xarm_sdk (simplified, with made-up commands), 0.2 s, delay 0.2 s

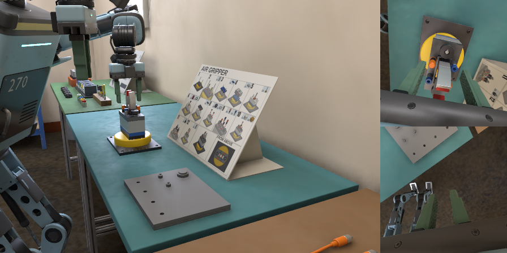R 442 -365 306, 0 1 -100, 16 -99 -1, 23. L 401 107 161, 1 0 -100, 87 49 0, 60. Base. Camera 696 -991 381, -7 96 -28, 100 7 -1
right.set_servo_cartesian([442.0, -364.8, 305.6, -179.5, -0.3, 9.1])
right.set_gripper_position(178)
left.set_servo_cartesian([401.2, 107.1, 160.9, 179.7, 0.4, 119.5])
left.set_gripper_position(463)
base.move(0.0, 0.0, 0.0)

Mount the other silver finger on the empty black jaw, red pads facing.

right.set_servo_cartesian([441.8, -364.7, 305.9, -179.6, -0.3, 9.1])
left.set_servo_cartesian([401.2, 107.1, 169.4, 179.7, 0.4, 119.5])
left.set_gripper_position(457)
